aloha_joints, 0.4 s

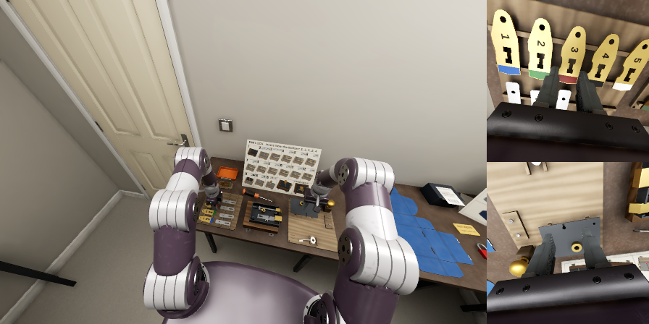R joints 3 38 26 83 0 32 -5, 496 -212 1021, 1 0 -100, -2 100 0, 42. L joints 12 47 32 82 2 19 -103, 455 273 929, 0 -1 -100, 100 2 0, 29. Torso joints 869. Base. Camera 24 18 1748, 69 15 -70, 22 -98 0
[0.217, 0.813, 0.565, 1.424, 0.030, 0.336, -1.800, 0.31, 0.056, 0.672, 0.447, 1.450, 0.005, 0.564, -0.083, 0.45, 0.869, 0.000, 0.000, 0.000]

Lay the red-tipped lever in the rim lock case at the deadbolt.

[0.178, 0.695, 0.560, 1.506, 0.025, 0.375, -1.756, 0.22, 0.057, 0.671, 0.447, 1.452, 0.006, 0.563, -0.085, 0.45, 0.869, 0.000, 0.000, 0.000]
